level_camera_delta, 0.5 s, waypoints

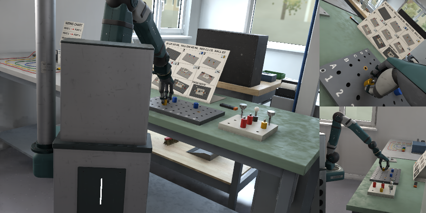R 57 380 1430, 0 100 1, 47 -1 88, 15, tips 15 31 124, 21 62 125, 4 61 125. Base. Camera 1272, 2 28 96, 100 -9 0

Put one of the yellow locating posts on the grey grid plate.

R514482492500504500519t500491500i500511500m500511500 B500500500
